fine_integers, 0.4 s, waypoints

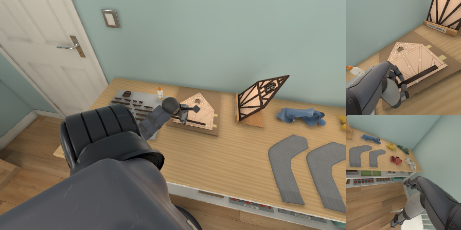R 325 -487 409, 0 0 -100, 100 0 0, 96, tips 15 -12 123, 21 106 124, 4 106 125, -13 107 122, -28 104 102. L 422 406 46, 9 -19 -98, -78 -62 5, 1, tips 17 -34 106, 18 -57 108, 6 -44 68, -10 -41 61, -21 -40 55. Base. Head 55 50. Camera 95 63 652, 37 52 -77, 82 -58 0
32476,-48694,40905,22213,22213,-15,9600,1492,-1204,12306,2112,10564,12424,394,10632,12533,-1255,10668,12163,-2816,10435,10223,42249,40626,4564,26999,-12968,2477,132,1729,-3396,10633,1846,-5686,10783,646,-4369,6830,-996,-4070,6107,-2144,-4036,5495,0,0,0,9565,8736

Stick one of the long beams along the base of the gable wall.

32442,-48716,40898,22213,22217,-5,9600,1492,-1200,12307,2112,10562,12425,393,10631,12533,-1256,10666,12164,-2816,10434,10224,44949,37438,2548,27696,-13182,3481,8,1738,-3642,10518,1862,-5502,10677,639,-4369,6819,-1011,-4043,6177,-2107,-4037,5479,0,1,-3,9547,8730
